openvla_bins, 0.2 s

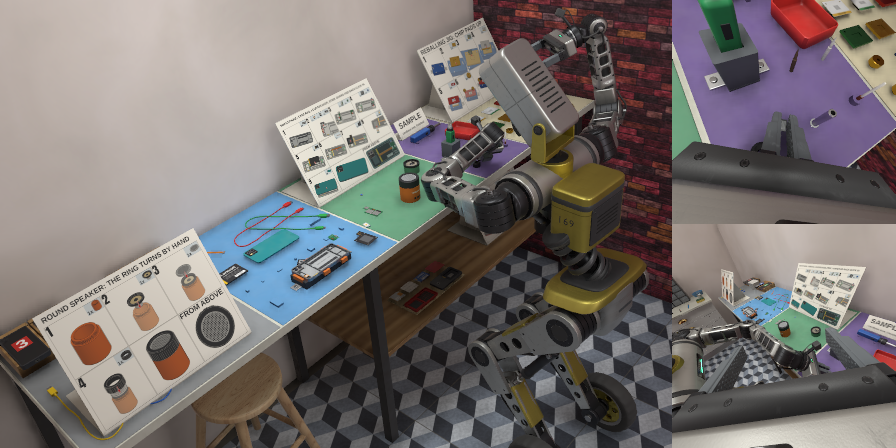R 582 -489 2057, -87 47 11, -17 -51 84, 110. L 486 -231 2330, 1 22 98, 98 -17 3, 9. Base. Camera 1125, -13 -84 -53

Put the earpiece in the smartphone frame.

128 128 128 128 128 128 255 125 121 120 128 127 127 18 128 128 128
